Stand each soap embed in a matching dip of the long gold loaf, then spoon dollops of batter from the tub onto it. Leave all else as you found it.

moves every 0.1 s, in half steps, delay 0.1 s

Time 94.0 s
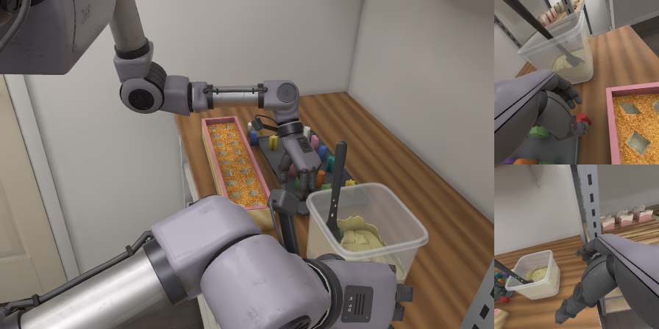C534 R534601339503568573599507489096t515488623i526605624m505606625r484606622l460602603e429577285 L535659453488599489434500575034t515478624i523429625m505429625r489460566l473462559e448599467

L500504500517472487500
L502502500508486492500
hold
hold
hold
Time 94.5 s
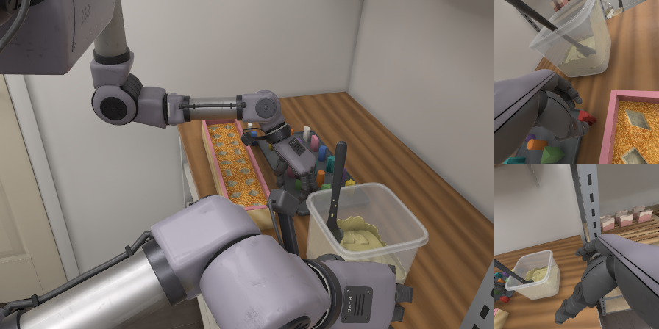C534 R534601339503568573599507489096t515488623i526605624m505606625r484606622l460602603e429577285 L536659454500600500419500559034t515478624i523429625m505429625r489460566l473462559e439600458

hold
hold
L502514500502496500500t500496500i500503500m500503500
L502526498502494500500t500495500i500505500m500504500
L500528498t500495500m500504500
L500520500t500496500i500505500m500505500
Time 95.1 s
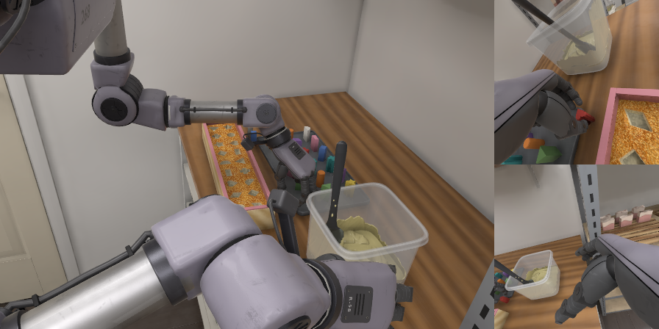C534 R534601339503568573599507489096t515488623i526605624m505606625r484606622l460602603e429577285 L536663453500600500418500557027t515474624i522432625m505432625r489460566l473462559e440600456

Lt500496500i500505500m500504500
Lt500496500i500505500m500505500
Lt500496500i500505500m500505500
Lt500496500i500505500m500505500
Lt500496500i500505500m500505500
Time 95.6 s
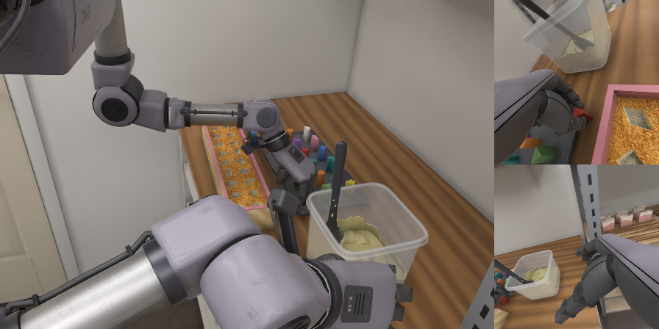C534 R534601339503568573599507489096t515488623i526605624m505606625r484606622l460602603e429577285 L536664453500600500418500557014t515468624i522439626m505439625r489460566l473462559e440600456

Lt500499500i500501500m500501500
Lt500494498i500502499m500501499
L500498500500498500500t501489497i500504498m500503498r500500497l500500498
L500482500t501488496i500506498m500505498
L498458500m500505498r500500497l500500497
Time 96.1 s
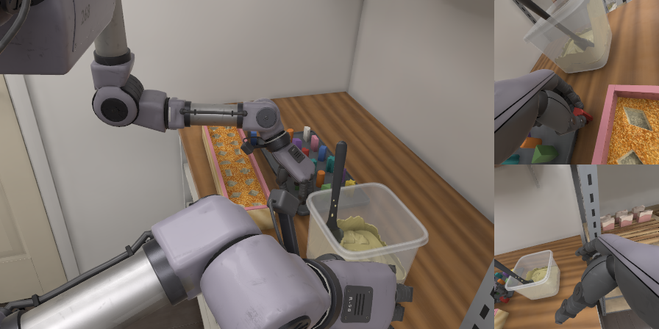C534 R534601339503568573599507489096t515488623i526605624m505606625r484606622l460602603e429577285 L536664453500600500418500557011t515466624i522441625m505441625r489460564l473462558e440600456

L492426504500496500500i499507498m500506498r500500497
L478406509500486500500l500500498
L451406520500468500500r500500497l500500498
L423420528500452500500
L402452535500440500500t501489497r500499497l500499498
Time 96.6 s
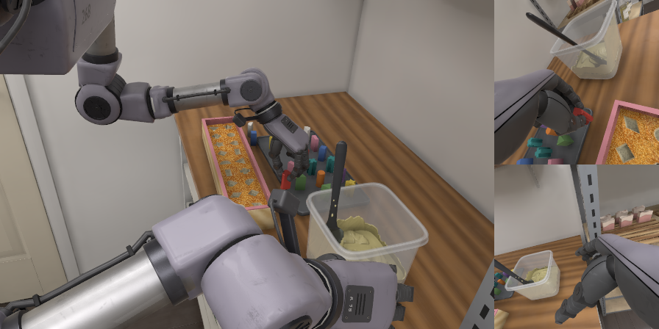C534 R534601339503568573599507489096t515488623i526605624m505606625r484606622l460602603e429577285 L529644456500600501410500544010t515466624i521441625m505441625r489460559l473462555e431599456

L392478539500432500500
L392496537498434500500
L400500535500438500500r500499499l500499498
L425510528500452502500
L449516517500466500500
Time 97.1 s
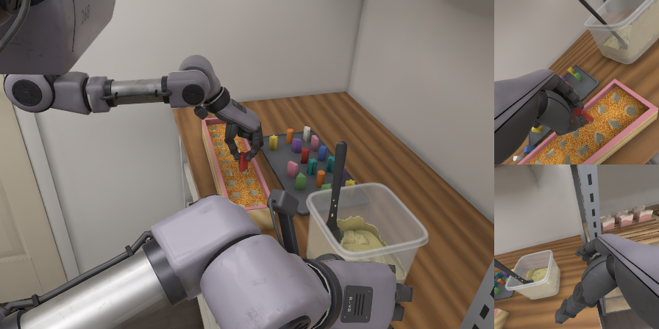C534 R534601339503568573599507489096t515488623i526605624m505606625r484606622l460602603e429577285 L504639465500600500401500490010t515466624i521441625m505441625r488458557l472461552e402589449

L476514509
L492506502502496500500
hold
hold
hold
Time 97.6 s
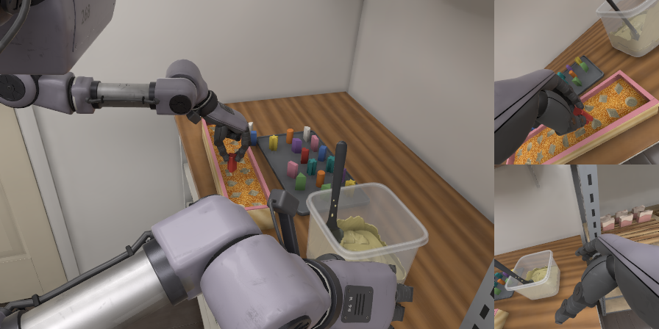C534 R534601339503568573599507489096t515488623i526605624m505606625r484606622l460602603e429577285 L499641467500600500402500480010t515466624i521441625m505441625r488458556l472461551e396585446

hold
L500514502500506498500
L498526502502510494500
L498536502502508496500
L498538500500504498500
L502534500
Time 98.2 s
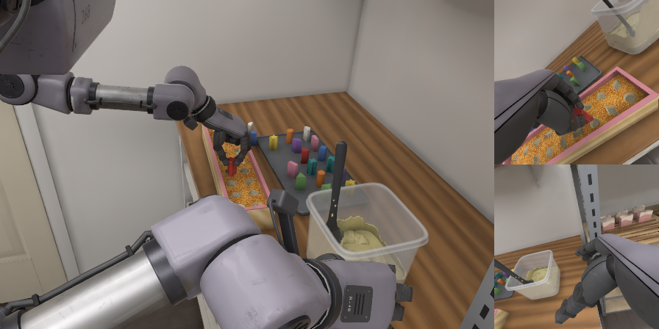C534 R534601339503568573599507489096t515488623i526605624m505606625r484606622l460602603e429577285 L499646467502600501401503484010t515466624i521441625m505441625r488458556l472461551e395585448

L500526500
L500520500
L500518500
L500516500
L500512500
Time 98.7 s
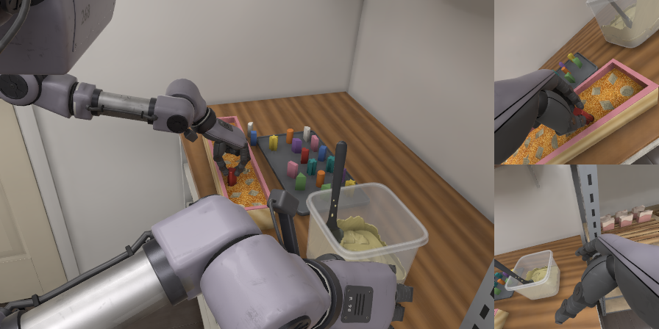C534 R534601339503568573599507489096t515488623i526605624m505606625r484606622l460602603e429577285 L499653467503600501401503485010t515466624i521441625m505441625r488458556l472461551e396586449

L500506500
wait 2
Lt501492498i500505499m500504498l500499500
Lt500497499i500502499m500501499
L500502500t500501500i500499500m500499500l500501500
Ll500501500
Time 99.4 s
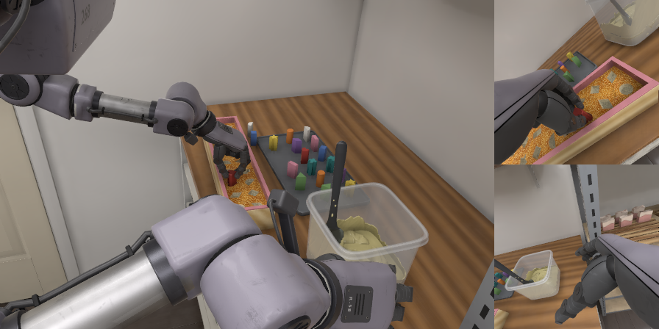C534 R534601339503568573599507489096t515488623i526605624m505606625r484606622l460602603e429577285 L499654467503600501401503485011t515467624i521441626m505441625r488458556l472460551e397586449

Lt500501500i500499500m500499500
Li500499500m500499500
Lt500503500i500497500m500497500
Lt500507500i501492500m500492500r500501503l500501502
Lt500507500i501491500m500491500r500501505l500501505
Li501494500m500494500r500502506
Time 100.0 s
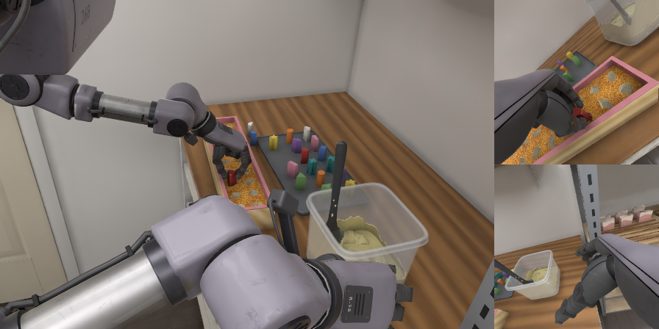C534 R534601339503568573599507489096t515488623i526605624m505606625r484606622l460602603e429577285 L499655467503600501401503485020t515471624i522436626m505436625r488458557l473461552e397586450

Lt500505501m500498500r500501505l500501505
Lt500506501r500501504
Lr500500503l500500503
Lt500507501
hold
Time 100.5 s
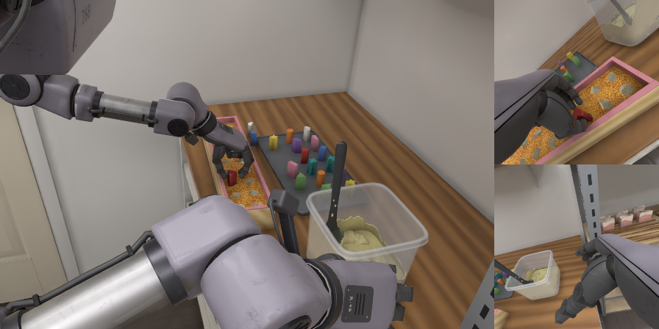C534 R534601339503568573599507489096t515488623i526605624m505606625r484606622l460602603e429577285 L499654467503600501401503485028t515473624i523430626m505431625r489460566l473462559e397586450

Lt500507501
Lt500508501
L496498498
L498492500t500509501
L504476504500496500500
L521460513500490500500t500501500
L553462529500478500500t500496500
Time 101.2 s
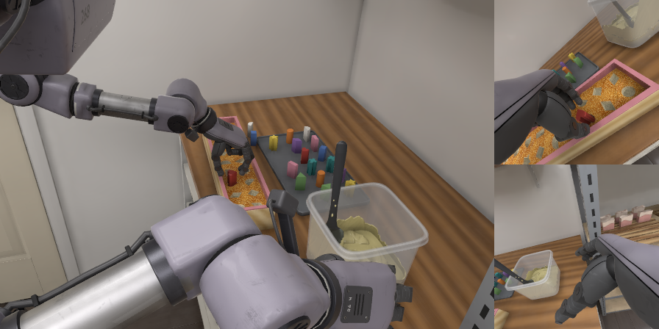C534 R534601339503568573599507489096t515488623i526605624m505606625r484606622l460602603e429577285 L500651468503600501401503483036t515482625i523430626m505431625r489460566l473462560e397586450

L582472546500466502500t500495499
L603488559500458502500
L613496566500452502500t500498500
L615500566500450502500
L613504564500452502500
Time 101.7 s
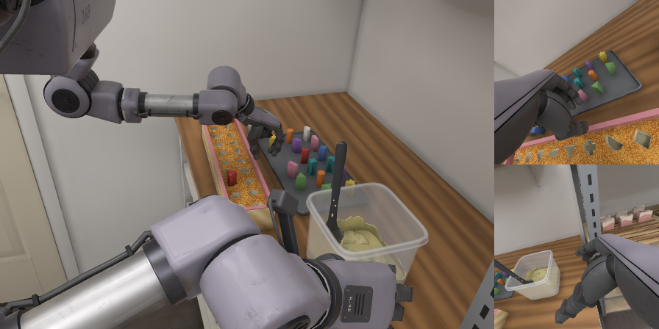C534 R534601339503568573599507489096t515488623i526605624m505606625r484606622l460602603e429577285 L523647481501600501412501452031t515476625i523430626m505431625r489460566l473462560e417596456

L595528555500458502500
L572550542500468500500
L539558522500482500500
L516550509
L502530500
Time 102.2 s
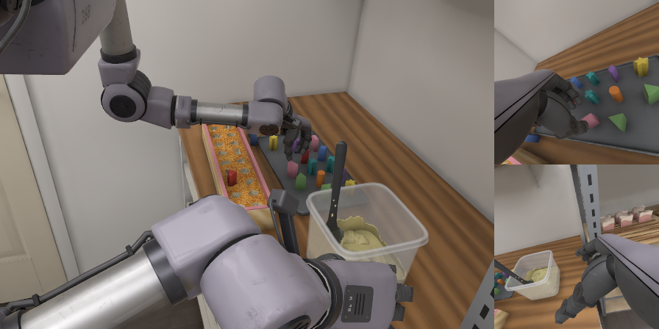C534 R534601339503568573599507489096t515488623i526605624m505606625r484606622l460602603e429578285 L541655492500600500429500429031t515476625i523430626m505431625r489460566l473462560e443600461

L500512498
hold
L498502500
hold
hold
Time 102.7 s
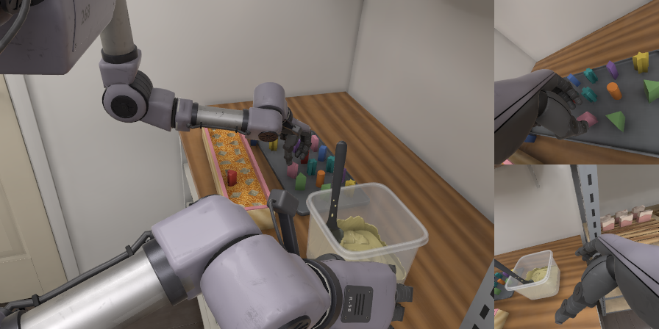C534 R534601339503568573599507489096t515488623i526605624m505606625r484606622l460602603e429577285 L541658492500600500429500430031t515476625i523430626m505431625r489460566l473462560e444600460

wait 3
L496512500t500495500i500505500m500503500
L496524500t500494500i499506500m500505500
L496526500t500494500i499506500m500505500
L500518500t500495500i499506500m500505500
L500510500t500495500i499506500m500505500
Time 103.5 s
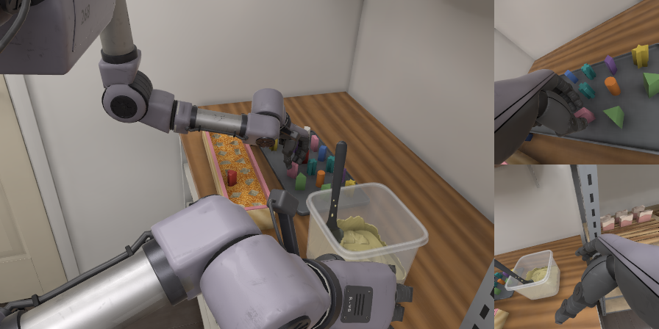C534 R534601339503568573599507489096t515488623i526605624m505606625r484606622l460602603e429577285 L541662492500600500429500430019t515470625i522437626m505436625r489460566l473462560e444600460

Lt500494500i499507500m500505500
Lt500494500i499507500m500505500
Lt500499499i500502499m500505500
Lm500506500
Lt500492498i500506498m500501499
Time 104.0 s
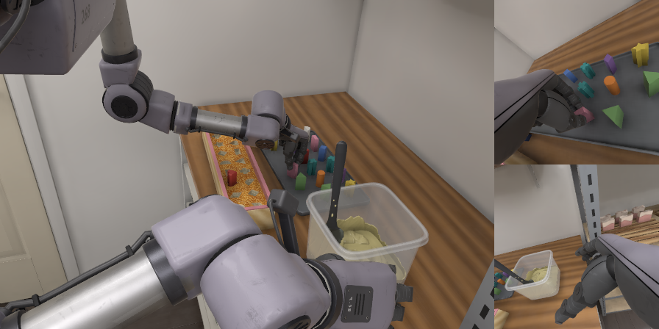C534 R534601339503568573599507489096t515488623i526605624m505606625r484606622l460602603e429577285 L541663492500600500429500430009t515467625i521443626m505443626r489460566l473462560e444600460

Lt501486496i499508498m500501498r500500498l500500498
L500496500t501483495i499509498m500503497r500500497
L500480500m500506497r500500497l500500497
L498456500500502500500t502486496r500500497
L486424495500506502500r500500497l500500498
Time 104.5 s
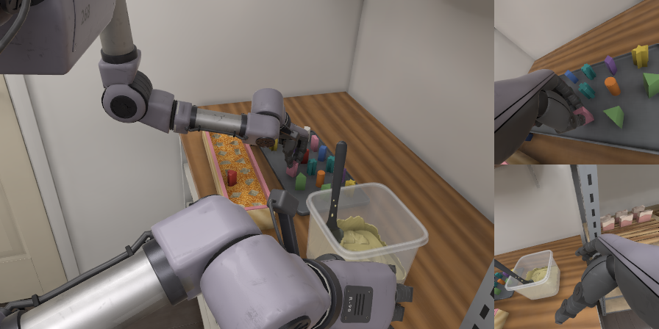C534 R534601339503568573599507489096t515488623i526605624m505606625r484606622l460602603e429577285 L540661492500600500429500430007t514465625i521443626m505442625r489460563l473462557e443600460

L466402490500512502500t503486496r500500497l500500498
L433410481500524500500
L403430473500536500500r500499497l500500498
L383462468500544500500
L380484466498546500500i499510497r500499498l500499498
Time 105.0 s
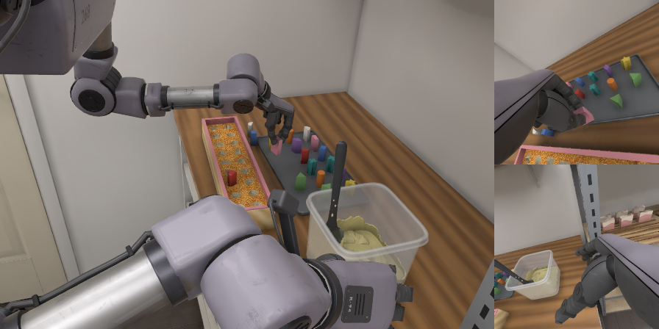C534 R534601339503568573599507489096t515488623i526605624m505606625r484606622l460602603e429577285 L525640487500600501417501445007t515465625i521443626m505442625r488459558l473462554e427598463

L378498464498546502500
L386502466498544502500r500499499l500499498
L415510476498534500500
L443516485498522500500
L472514491500512500500m500505498r500499499l500499499
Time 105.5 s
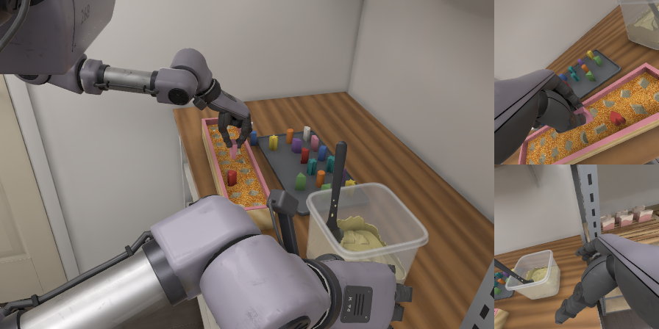C534 R534601339503568573599507489096t515488623i526605624m505606625r484606622l460602603e429577285 L499640480500600500403500477007t515465625i521444627m505442625r488458556l472461551e396583470

L490506496500504500500
hold
hold
L500514504494496492500
L502526504489492485500
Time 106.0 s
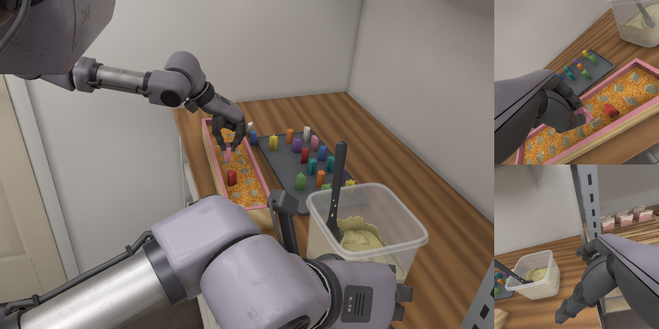C534 R534601339503568573599507489096t515488623i526605624m505606625r484606622l460602603e429577285 L497642479500600500402500480007t515465625i521444627m505442625r488457555l472460551e392580470

L498536504491494488500
L500536500
L500532500
L502526500
L500520500
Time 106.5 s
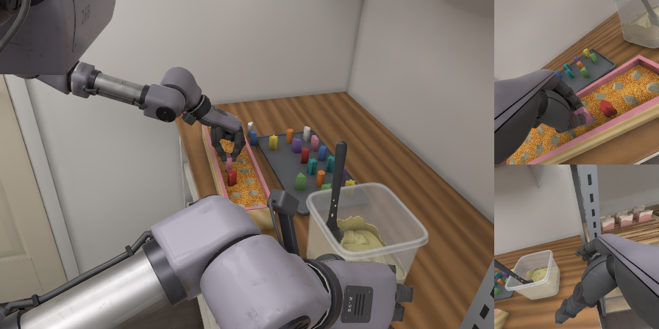C534 R534601339503568573599507489096t515488623i526605624m505606625r484606622l460602603e429577285 L497650479507600495403506477007t515465625i521444627m505442625r488457555l472460551e392580470

L500518500
L500516500
L500512500
L500506500
hold
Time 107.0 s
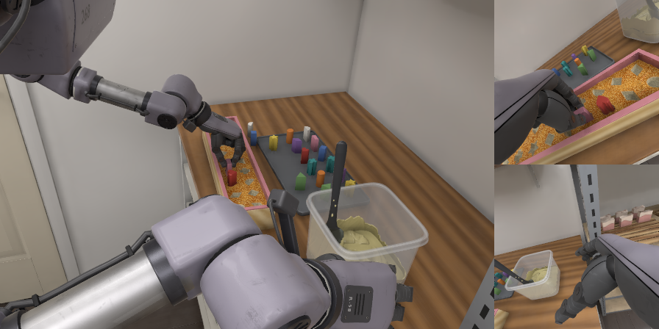C534 R534601339503568573599507489096t515488623i526605624m505606625r484606622l460602603e429577285 L497654479507600495403506477007t515465625i521444627m505442625r488457555l472460551e393581469

hold
Lt501493498i500505498m500503499
L500502500t499500500i500501500m500501500
Lt500501500i500499500m500499500
hold
Lt501500500i500499500m500498500
Lt500501500i500499500
Lt500505500i501495500m500495500r500500501
Lt500507499i501489499m500492499r500502505l500501504
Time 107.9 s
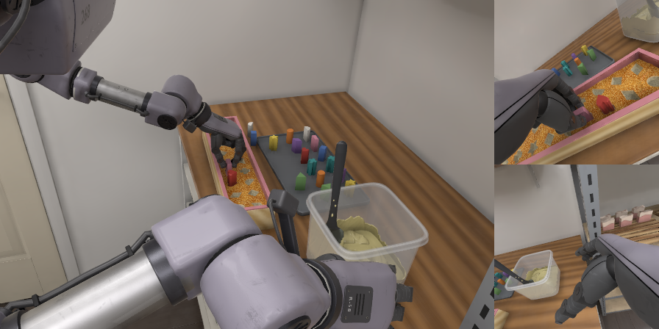C534 R534601339503568573599507489096t515488623i526605624m505606625r484606622l460602603e429577285 L497654479507600495403506477012t515468625i521441627m505440626r488457555l472460551e393582469

Lt500508499i501489499m500490500r500501505l501502506
Li501493499r500501505l501502507
Li500498499m500498500r500501505
Lr500501505l500500503
Lr500501503
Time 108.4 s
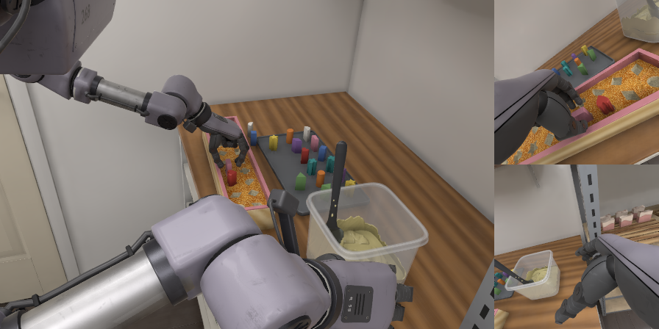C534 R534601339503568573599507489096t515488623i526605624m505606625r484606622l460602603e429577285 L497654479508600495403506477030t515475624i523430625m505430625r489459563l473462558e393582469

hold
Lt501502501
Lr500500501
hold
L498496500
L504482502t500503500
L514464509
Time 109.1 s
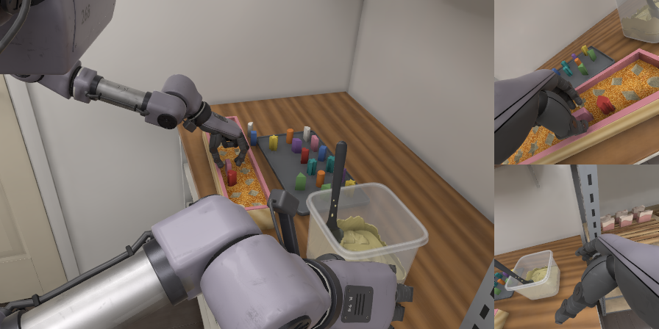C534 R534601339503568573599507489096t515488623i526605624m505606625r484606622l460602603e429577285 L497654479507600495403506477030t516475625i522431625m505430625r489460566l473462559e393581469

L537458526502502500500t499500500
L566468549502504502500
L593482569502504502500
L606492577504506504500t500499500
L608498579504506504500
